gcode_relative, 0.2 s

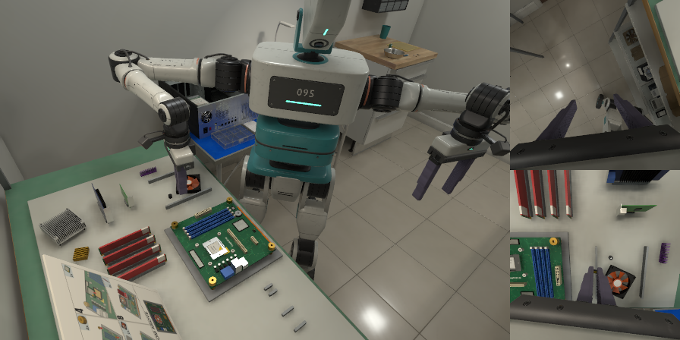R 311 -322 75, 1 0 -100, -80 -60 0, 8. L 300 368 199, 0 0 -100, 45 -89 0, 90. Base. Camera 949 -44 703, -78 -7 -63, -15 99 7

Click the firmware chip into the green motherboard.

T1 G91 G1 X5.7 Y47.2 Z4.4 A0.2 B0.3 C2.1 S0.0
